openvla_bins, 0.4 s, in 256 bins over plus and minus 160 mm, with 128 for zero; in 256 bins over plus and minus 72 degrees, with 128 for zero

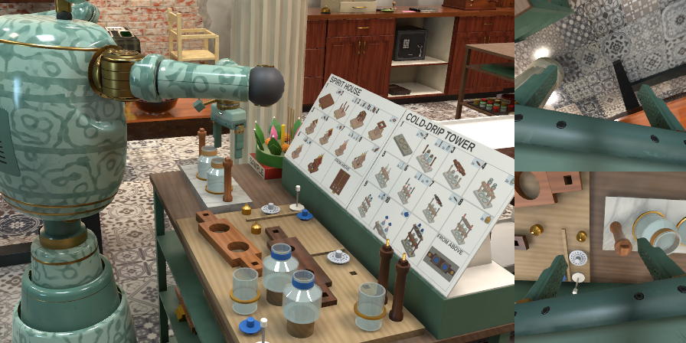R -83 -65 1654, -2 93 37, -58 -31 75, 96. L -567 -321 1993, -2 93 37, -96 -13 26, 110. Base. Camera 1520, 2 -93 -37

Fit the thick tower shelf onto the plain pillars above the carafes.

129 158 101 129 101 117 222 128 128 128 128 128 128 255 128 128 128
